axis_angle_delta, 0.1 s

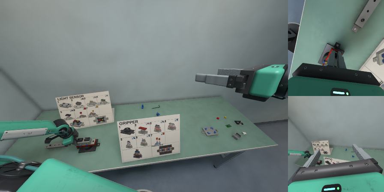R 436 -102 1507, 64 70 -32, 71 -69 -11, 110. L 314 579 935, 1 0 -100, 77 64 1, 9. Base. Head 15 40. Camera 136 24 1638, 74 20 -64, 26 -96 0

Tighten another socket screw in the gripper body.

right position: 0.0 0.0 0.0; rotation: 0.74 -0.67 -0.07 0.1
left position: 0.3 0.2 0.0; rotation: 0.00 0.00 -1.00 29.5; gripper: 0.0
base: 0.0 0.0 0.0
